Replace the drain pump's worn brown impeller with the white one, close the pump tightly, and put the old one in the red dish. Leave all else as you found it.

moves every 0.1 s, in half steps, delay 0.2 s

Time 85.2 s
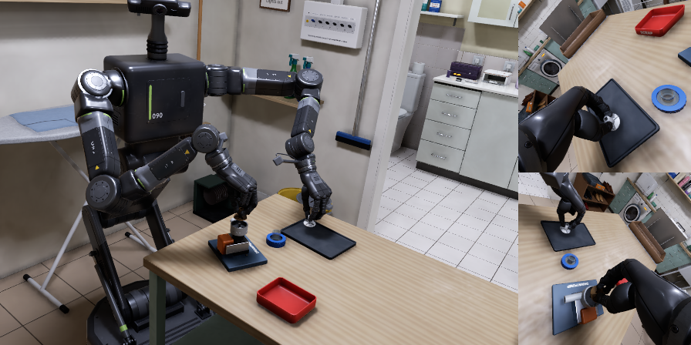C522 R499647537500600499598500480004t515537624i523556626m505556625r490543556l478542551e410642533 L554666574500600500440500580005t515465624i524444626m506444625r490459557l478459551e549584665

hold
R496486499t501516494m501493497
R493472497500500498500t501514495i498490496m501494497
R480464490498502490500t500513495i498491496
R463468477496504480500t500512496i499492497m500495498 L496496499
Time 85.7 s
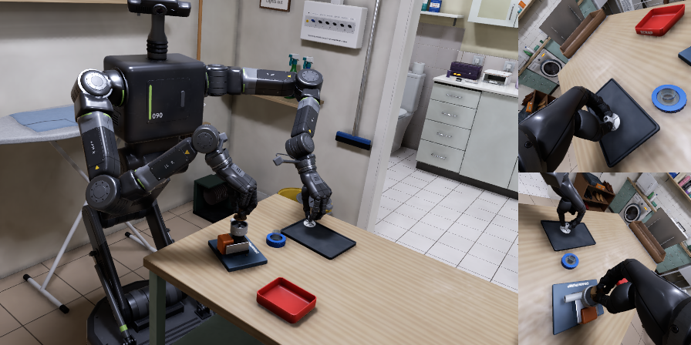C522 R498645537500600499598500480004t515537624i524556626m506556625r490543556l478542551e411641533 L554667574500600500440500580005t515465624i524444626m506444625r490457556l478459551e549584665

R446482464494506471500t500511496i499493497 L489488494
R436492458491508465500 L482474489500502500500
R432500457490508463500t500510497i498494498 L467454480498504500500
R430504457490510463500m500495498 L456436472498506500500
R430510457490508463500 L441426463498510500500
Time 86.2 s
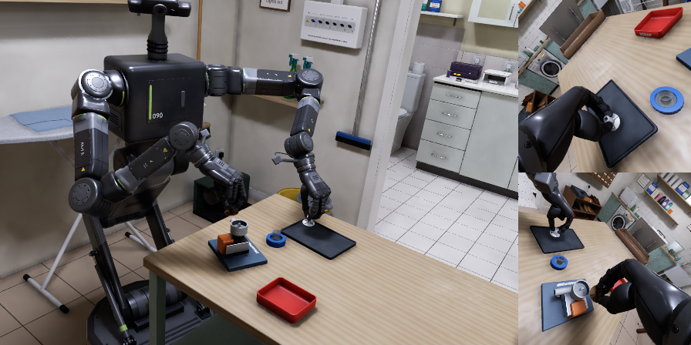C522 R489640530521598494595478476005t515536624i524555625m506557625r490543556l478542551e390647533 L552664573500600500440500580005t515465624i524444626m506444625r490457556l478459551e549582664

R430522455490508463500 L432424455500510502500e496462462
R432546455492508469500t501510497m500496498 L420438449500512502500e497464444
R438570457493506477500 L413456442498514502500e495472434
R452584467495504487500 L410474439498514502500e491484424
R467582476 L408484437498514502500e487492417
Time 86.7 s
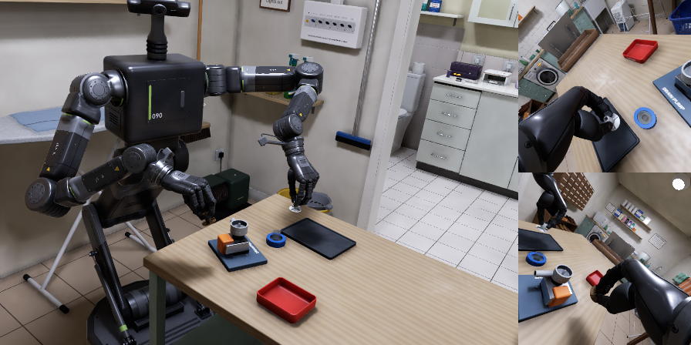C522 R473647518547587485583450473005t515536624i524556625m506557625r490543556l478542551e358651545 L536648562499600499447500585005t515465624i524444626m506444625r490457556l478459551e548575654

R481564486 L406490437498514502500e483496414
R490538492 L408490439496514501500i498507498e477492415
R495520497 L408492439496514501500
R498506500 L413492442498514502500
L427500454498512502500
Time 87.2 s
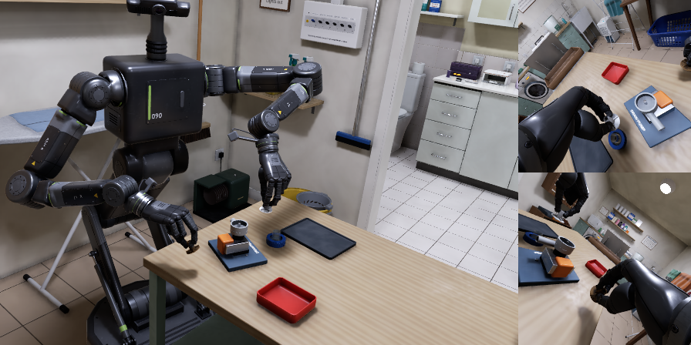C522 R467662513551585483580447473006t515536624i524556625m507557625r490543556l478542551e350650550 L512644546498600497458501591005t515465624i524444626m506444625r490457556l478459551e543573633

L449512468498508500500
L472522483498504500500
L491526496
L500518502
hold
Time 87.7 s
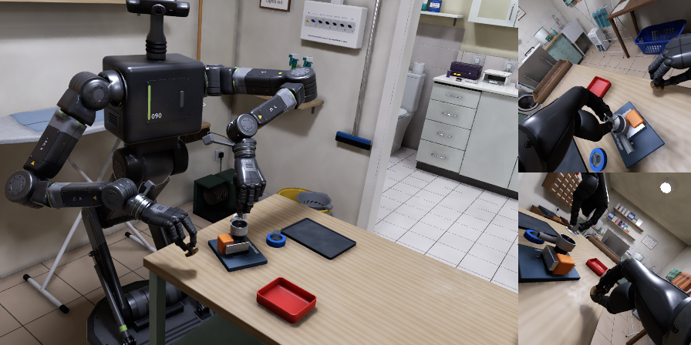C522 R466663513550585483580447473006t515536624i524556625m507557625r490543556l478542551e350650550 L498647537496600497465502594005t515465624i524444626m506444625r490457556l478459551e539576622

hold
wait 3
R503498504 L503498504
hold
R503498504 L503498504
hold
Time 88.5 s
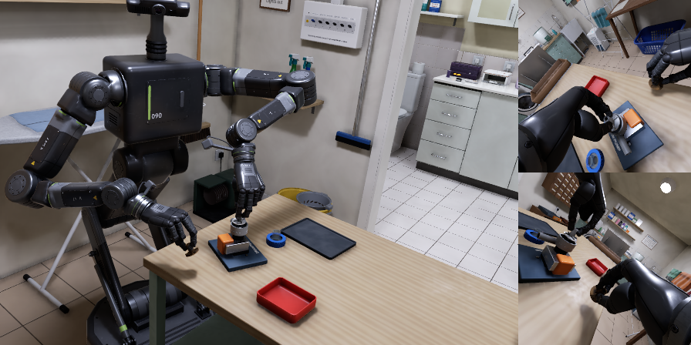C522 R467663513550585483580447473006t515536624i524556625m507557625r490543556l478542551e350651550 L499649537496600496465502594005t515465624i524444626m506444625r490457556l478459551e539577622

hold
hold
L502504502499502504500
L502508502499502506500e503502505
L502510502t502489497i498507497m500503499
L502506502
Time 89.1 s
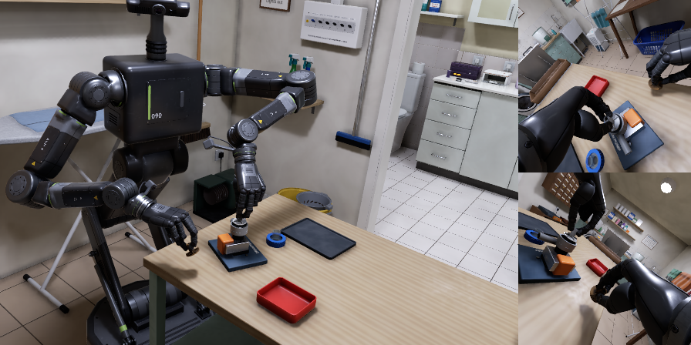C522 R467663514550585483580447473006t515536624i524556625m507557625r490543556l478542551e350651550 L499650537494600496466501594005t515465624i524444626m506444625r490457556l478459551e540578623

L500506500
L502506502
hold
L501508504
L499508504
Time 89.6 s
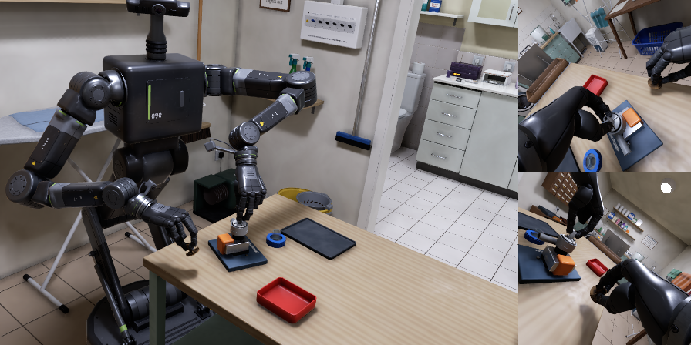C522 R467663514550585483580447473006t515536624i524556625m507557625r490543556l478542551e350651550 L499651537493600496466501594005t515465624i523444626m506444625r490457556l478459551e540578623

Rt502510497 L498508502
L498510500
L500510500
L500512502
L503512504
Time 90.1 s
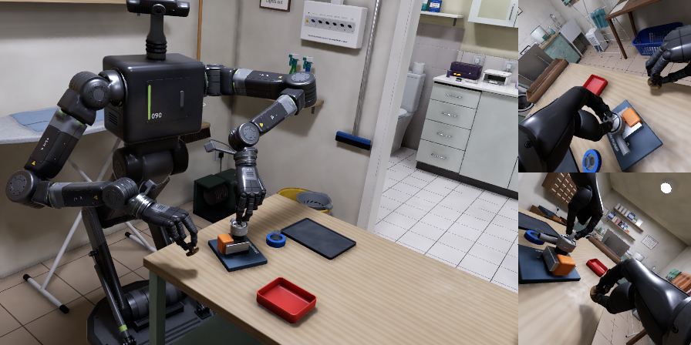C522 R467663514550585483580447473006t516536624i524556625m507556625r490543556l478542551e350651550 L499652537494600496466502594005t515465624i523444625m506444625r490457556l478459551e540579622

hold
hold
L501514504t502484494i498510496m500506498
L501516504t503480493i498512495m500508497
L501520504t503480492
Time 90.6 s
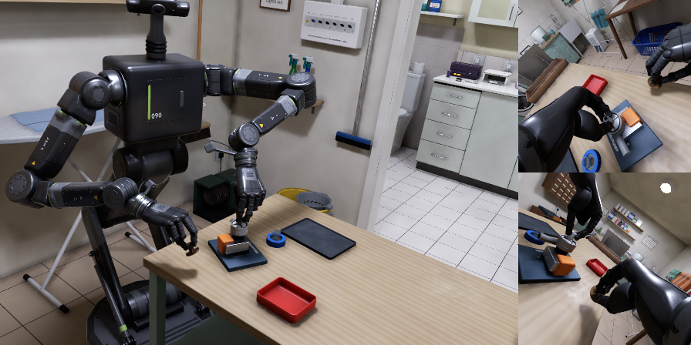C522 R467663514550585483580447473006t516536624i524556625m507556625r490543556l478542551e350651550 L499652537494600496466502594005t515464624i523444625m506445625r490457556l478459551e540579623

L501520504
L501522504
L501524504
R502500500 L501526504
Rm499497499 L501526504
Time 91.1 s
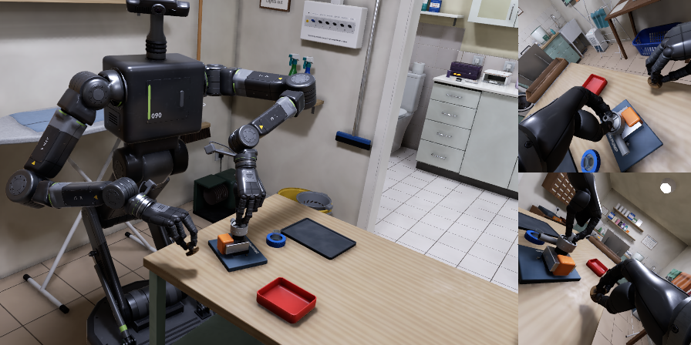C522 R467663514550585483580447473006t516536624i524556625m507556625r490543556l478542551e350651550 L499653537494600495466502594004t515464623i524445625m507445625r490457556l478459551e540581622

L501528504i497509496m499509495
L501528504
L503526504
hold
Rt500508497i499495498m500498499
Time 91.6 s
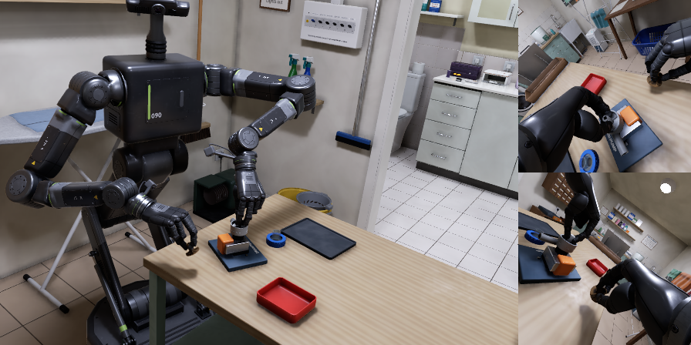C522 R467663514550585483580447473005t516536624i524556625m506557625r490543556l478542551e350651550 L499655537494600495466502594004t515464623i524445625m506445624r490457556l478459551e540582622

Rt500507498m501499500
hold
Rt500506498m500498499 L503516504
Rm500497499 L503510504
L503504504t501490497i499505498m500505498
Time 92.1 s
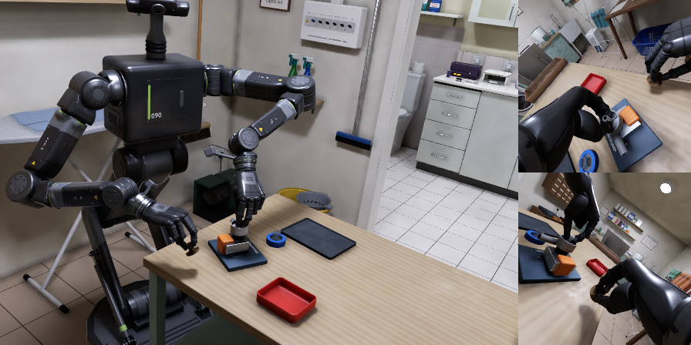C522 R467663514550585483580447473006t515536624i524556625m506557626r490543556l478542551e350651550 L499655537494600495466502594004t515464623i524445625m506445624r490457556l478459551e540582622

L503498504t500501500i500501500m500501500
L503496504i500499500m500499500
L500496502t500501500i500499500m500498500
L500492502t500502500i499498500m500498500
L500488502t500503500i499498500m500497500e500488502
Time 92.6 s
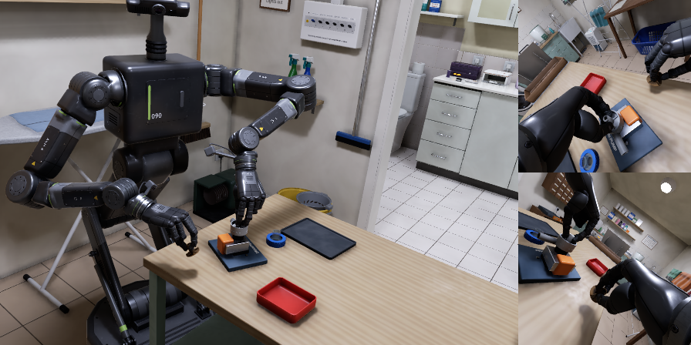C522 R467663513550585483580447473006t515535624i524556625m506557626r490543556l478542551e350651550 L499655537493600496466501594008t515466624i524442625m506443625r490457556l478459551e540581622

Rt501508498 L500482502501500496500i499498499e494478493
L498476502506500489500t500501500
L496474503508500488500t500499500
L498474502t500499500i501498500m500498500r500501501l500500501
Rm500497498 L500484502502500498500t500501500r500502504l500501503
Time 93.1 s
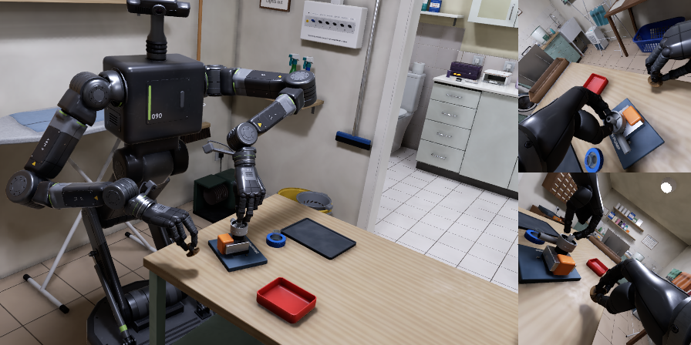C522 R467663514550585483580447473006t515536624i524556625m506557626r490543556l478542551e350651550 L499650537499600499466500594013t515468624i523440624m507440625r490457556l478459551e538576620

L500490502i500498501m500498501r500501503
Lr500501506l501502505
Rt501509497 Lm500499500r500501505l500500503
Lt500500501m500499500r500500504l500500503
Rm500496499 L500500502t500499501i500503500m500504500r500501504l500501503
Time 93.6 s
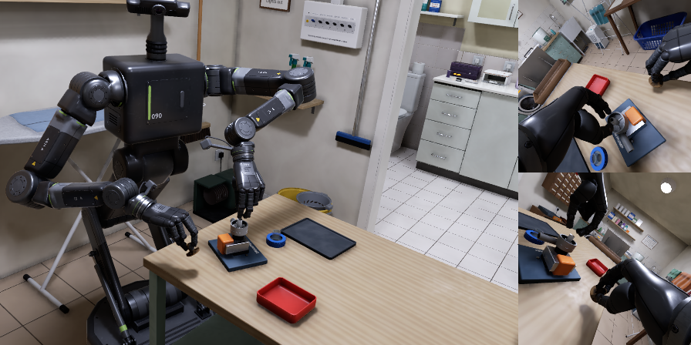C522 R467663514550585483580447473006t515536624i524556625m506557625r490543556l478542551e350651550 L499648538500600500466500594017t515469624i524437625m507438625r490459562l478460556e538575620

Ri499494498 Lt500496500i500505500m500505500l501501503
Rt501509497 L500502502t500494500i500505500m500506500
Lt500495500i500505500m500506500
Rt501510497 Lt500496500i500505500m500505500
Ri498494498 L500500502t500495500i500506500m500506500
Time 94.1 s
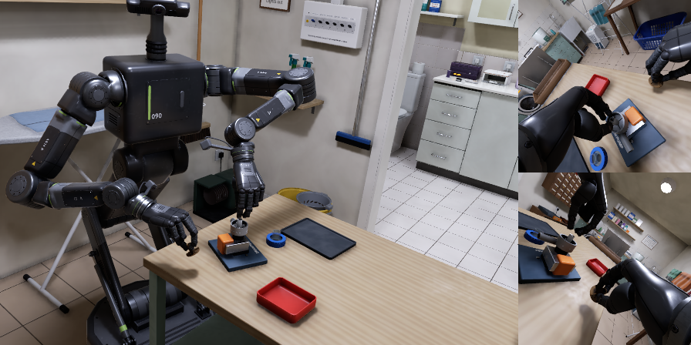C522 R467663514550585483580447473005t515536624i525556625m507557626r490543556l478542551e350651550 L499649538500600500466500594006t515464625i524443626m507444626r490460566l479461560e538575620

L500502502t500495500i500505500
L500504502t500495500
L500504502t500496499i499504499m500502499r500499499
L500506502t501491497i499505498m499505497r500499498l500500498
L500506502m499504497r500500497
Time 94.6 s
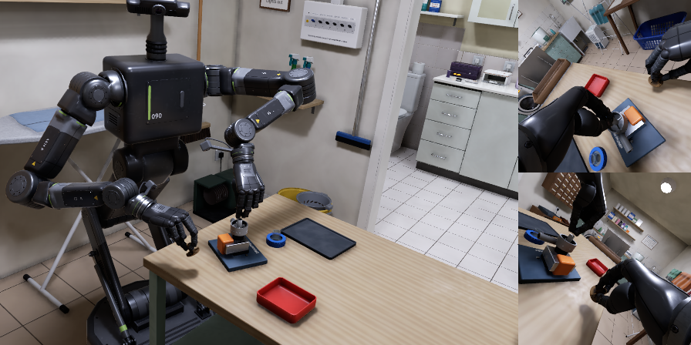C522 R467663514550585483580447473005t515536624i524556625m507557626r490543556l478542551e350651550 L499650538500600500466500594000t515459625i524449626m507449626r490460566l479461560e538576620

L500508502t500497499i500502499m500502499r500500497l501500497
L500508502t500496498m500502499r500500497
L501510504l500499498
L501514504t501488496i498504499m499505498r500499498
L501518504t502481493i497508497m499508496r500499498l500499498
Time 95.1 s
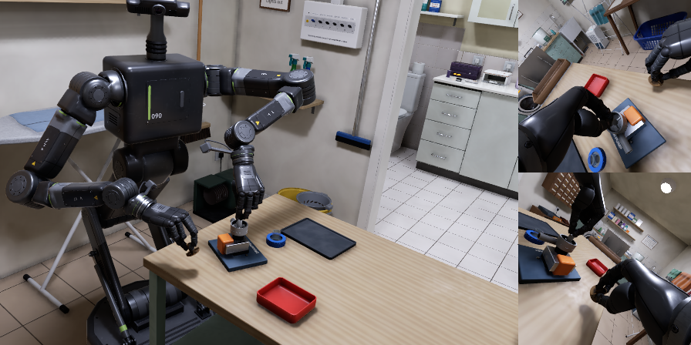C522 R467663514550585483580447473005t515536624i524556625m507557626r490543556l478542551e350651550 L499651537500600499466501594000t515459624i524451625m506450625r490460562l479461556e538577620

L501520504t503479491i497508496m499509495r500500497l500499498
L501524506t503481492r499500497l500499498
L501526506i499507497m499507496l500499498
L504526507t504479491i498509496m499510495r500499498l500499498
Li498508497
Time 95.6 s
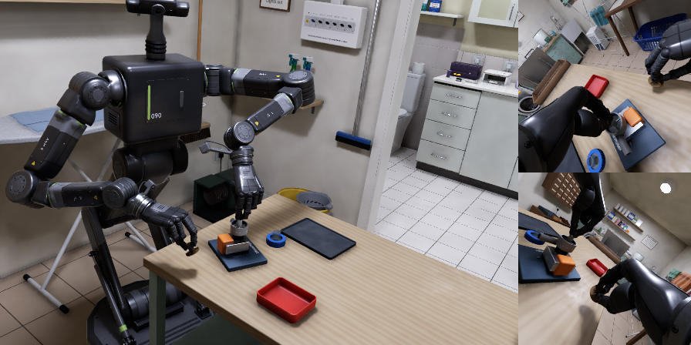C522 R467663514551585483580447473005t515536624i524556625m507557626r490543556l478542551e350651550 L499651537500600498466502594000t514458624i522453624m505452624r490459558l478459553e538577620

Lm500509496l500500499
Lr500499499
Rt502509497m499495498 Lt502487495i500503498m499503498
L503522505t501490497i500501499m498501499r499499500l501500501
L501516506t502484494i499503498m498504497r500500502l501501502
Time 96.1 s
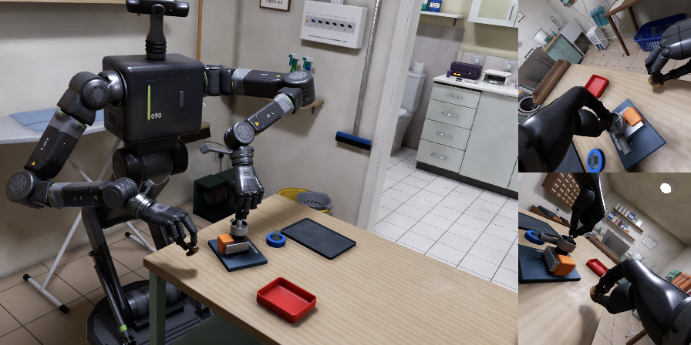C522 R467663514551585483580447473005t516536624i524556625m506557626r490543556l478542551e350651550 L499651537500600498466502594000t515459624i522453624m507453624r490458557l478458551e538578620

L501506506t503478491i498507497m499507496r500500501l501500501
L501498506r500500499l500500499
L501490506t503482492i498506497m500506496r500500499l500500499
L501484504t501495497i500498499m500497499r500501502l501501502e498486500
L500484502t500509500i501488501m501488500r500501504l500501504e498484500
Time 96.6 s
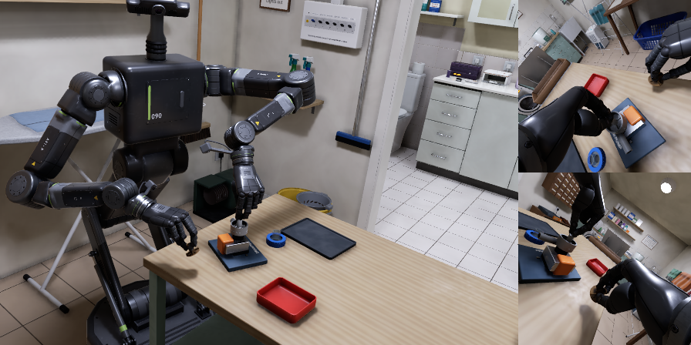C522 R467663514550585483580447473005t516536624i524556626m506556625r490543556l478542551e350651550 L499651538500600500466500594000t515456624i524451625m507451624r490458557l478459552e538577620

L500490502t500514501i502485501m501486501r500502508l500502507
Li501489501m500489502l500501505
Lt500508501i499495500
hold
L500496502r500500501l500500501
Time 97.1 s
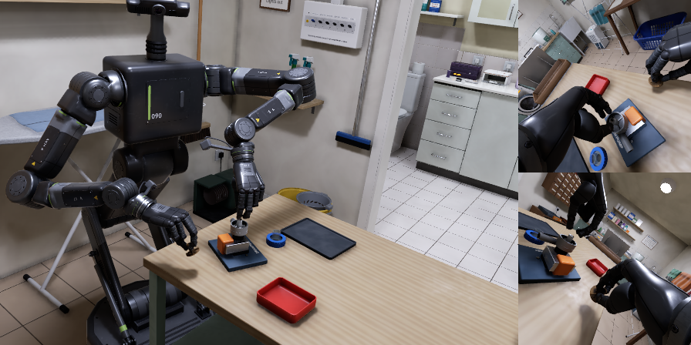C522 R467663514550585483580447473005t516536624i524556626m506556625r490543556l478542551e350651550 L499649538500600500466500594018t515469624i525436626m507436625r490460565l478461559e538575620

Rt500509497m500497498 L501488504
L506480507t500502500i500498500m500498500
L527484521t500507500i500492500m500492500
L550492537500502500500t500508500i500491500m500491500
L574500552i500494500e535496574
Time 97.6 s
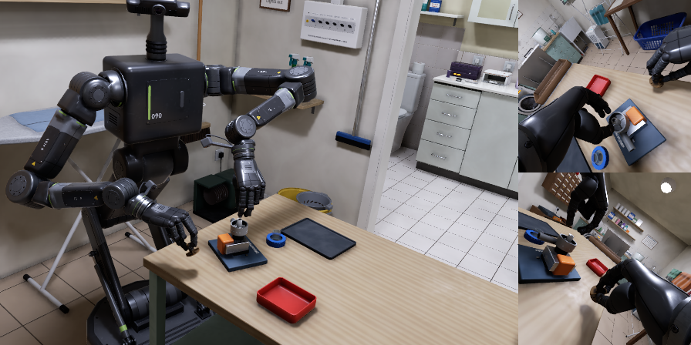C522 R467663513550585483580447473005t516536624i524556625m506557625r490543556l478542551e350651550 L501646539500600500466500594025t515473624i524433625m507433626r490460566l478461560e539573622

L583504559500502500500t500503500e534498585
L586510560500502500500e533502591
L583518559e525510585
L571542549500502500500e517520566
L552564536
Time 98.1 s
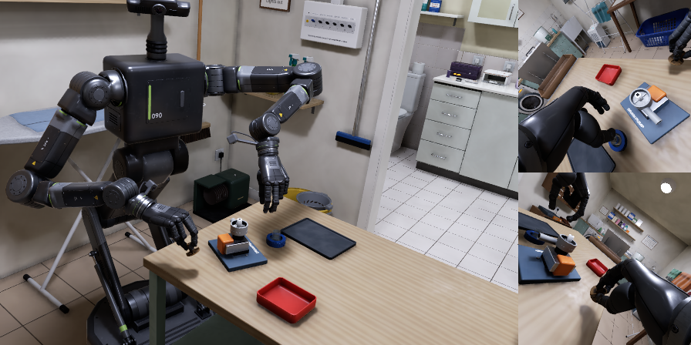C522 R467663514550585483580447473005t516536624i524556625m506557625r490543556l478542551e350651550 L521648552500600500467500595037t515479624i524427625m507427626r490460566l478461560e547574643

L529580521500502500500
L510578508
L500558500
L498536500
L500516500
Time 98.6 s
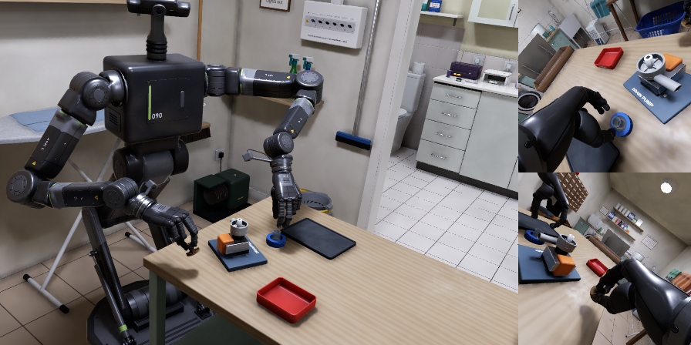C522 R467663514550585483580447473005t516536624i524556625m506557625r490543556l478542551e350651550 L528665557500600500469500595037t515479624i524427625m507427626r490460566l478461560e548584647

hold
hold
hold
Rt499509497i498493497
hold
L498498500
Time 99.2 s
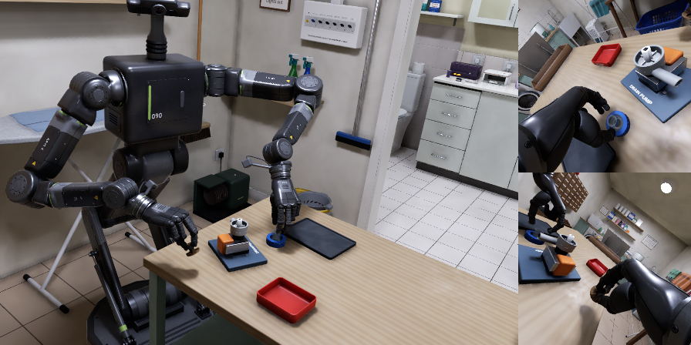C522 R467663514550585483580447473005t515536624i524556625m506557625r490543556l478542551e350651550 L528667557500600500469500595037t515479624i524427625m507427626r490460566l478461560e548586647

hold
hold
hold
L500508500t500497500i500501500m500502500
L500518498t500493499i500503500m500504499r500500499l501500499
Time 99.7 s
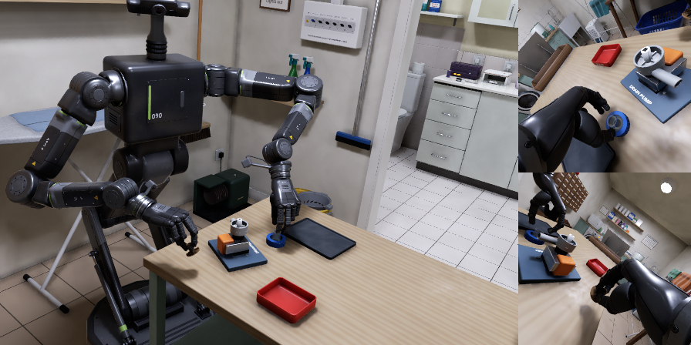C522 R467663514550585483580447473005t514536624i524555625m506557625r490543556l478542551e350651550 L528667557500600500469500595037t515479624i524427625m507427626r490460566l478461560e548586647

L500524498t500498500i500501500m500501500r500499500l501500500
L500522500t500495499i500503499m500503499r500500499l500500499e498510492
L500518500t500500501i500503500m500502500r500500501l500500501
Rt502509497i499494498 L500510500t500497500i500504500m500505500
Lt500497500i500504500
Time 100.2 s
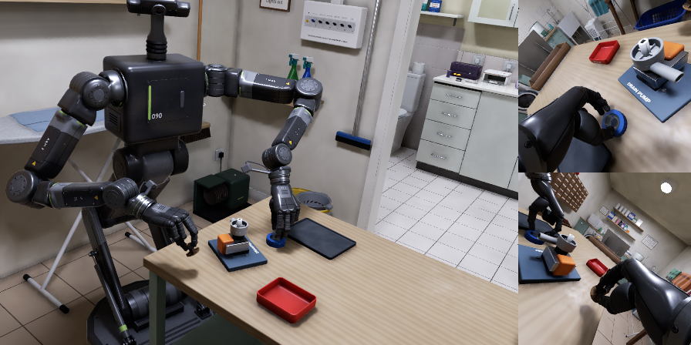C522 R467663514550585483580447473005t514536624i524555625m506557625r490543556l478542551e350651550 L528673557500600500469500595027t515473624i524431625m507431625r490460566l479461559e548588645

L500500502t500495500i500505500m500505500
Li500504500m500505500l500500499
Lt500501500i500502500m500505500
Lt500496499m500501500r500500499
Lt501491497i499502499m499502498r500500497l500500498
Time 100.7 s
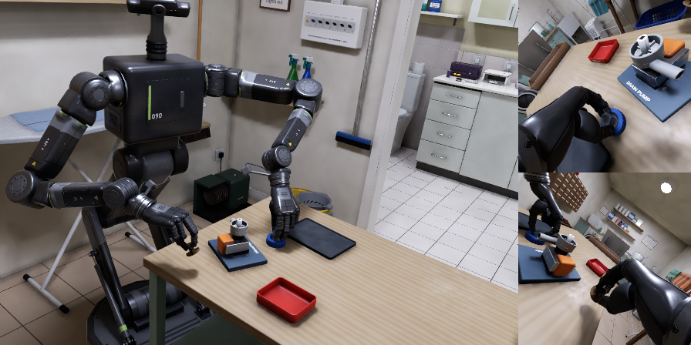C522 R467663514550585483580447473005t515536624i524556625m506557625r490543556l478542551e350651550 L528673557500600500469500595021t515472625i524436625m507436626r490460567l479461560e548589645

Ll501500497
L500498500t501491498i499504499m500504499r500500497
L500494500m500504499r500500497l501499497
L498488500i500505499r500500497
L498472502t500492498r500500497l500500498
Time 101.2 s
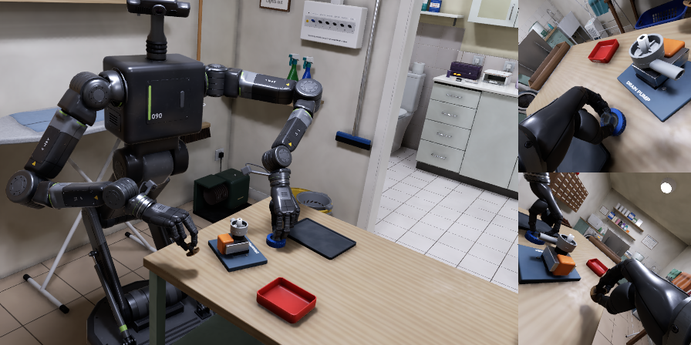C522 R467663514550585483580447473005t515536624i524556625m506557625r490543556l478542551e350651550 L528673557500600500469500595019t515470624i523436625m506436625r490460563l479460556e548589645

L498452500m500504498r500500497l500500498
L498422498t500491498i499505499l500500498
L493400495r500499497l500499498e500438510
Re500498500 L477392486m500505499l500499498e495432495
Re500496502 L456400474t501490497e489438474
